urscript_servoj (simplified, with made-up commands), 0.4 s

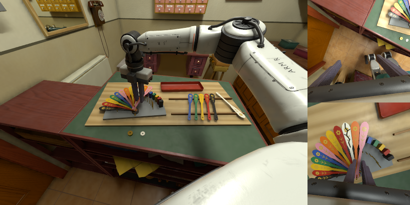R joints 105 23 -106 76 -74 84 -81, 539 -129 70, 0 0 -100, -75 -66 0, 18. L joints -17 133 41 98 -46 99 -147, 382 308 291, 0 0 -100, 0 -100 0, 128. Torso joints 319. Base. Head -24 44. Camera 145 -33 431, 66 -29 -69, -41 -91 0
right: servoj([1.8387, 0.4045, -1.8538, 1.3306, -1.2898, 1.4666, -1.4163])
right: rq_move(218)
left: servoj([-0.2887, 2.3241, 0.7119, 1.7098, -0.8085, 1.7193, -2.5592])
left: rq_move(0)
set_torso([0.319])
set_base([0.000, 0.000, 0.0000])
set_head([-0.4173, 0.7680])

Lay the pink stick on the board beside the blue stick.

right: rq_move(254)
set_base([0.000, 0.000, 0.0002])
set_head([-0.4148, 0.7671])
